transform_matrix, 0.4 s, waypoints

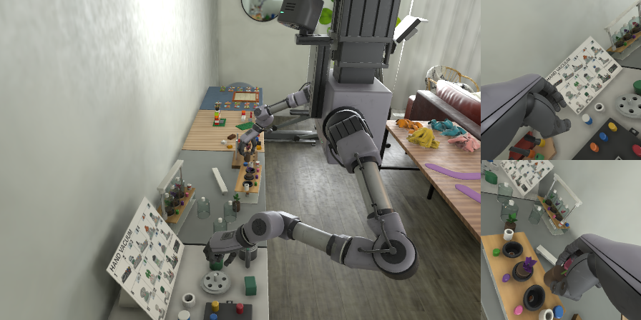R 343 -622 197, 2 1 -100, 90 44 2, 29, tips 15 24 124, 22 67 125, 5 68 124, -12 42 58, -28 40 52. L 399 350 322, 16 -5 -99, -95 25 -17, 23, tips 15 -28 124, 22 -66 125, 5 -66 125, -11 -40 66, -27 -38 60. Base. Camera 310 1169 1092, 4 -89 -46, -100 -5 1
right matrix: -0.443 0.896 0.022 0.343 0.897 0.443 0.010 -0.622 -0.001 0.024 -1.000 0.197; gripper: 0.029; thumb: 0.015 0.024 0.124; index: 0.022 0.067 0.125; middle: 0.005 0.068 0.124; ring: -0.012 0.042 0.058; little: -0.028 0.040 0.052
left matrix: -0.256 -0.952 0.164 0.399 -0.967 0.252 -0.047 0.350 0.004 -0.171 -0.985 0.322; gripper: 0.023; thumb: 0.015 -0.028 0.124; index: 0.022 -0.066 0.125; middle: 0.005 -0.066 0.125; ring: -0.011 -0.040 0.066; little: -0.027 -0.038 0.060
base: 0.000 0.000 0.000

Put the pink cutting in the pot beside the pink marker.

right matrix: -0.431 0.902 -0.002 0.325 0.902 0.431 -0.002 -0.637 -0.001 -0.003 -1.000 0.143; gripper: 0.014; thumb: 0.015 0.030 0.123; middle: 0.005 0.064 0.123
left matrix: -0.265 -0.950 0.164 0.399 -0.964 0.260 -0.047 0.350 0.002 -0.171 -0.985 0.322; gripper: 0.024; index: 0.022 -0.065 0.125
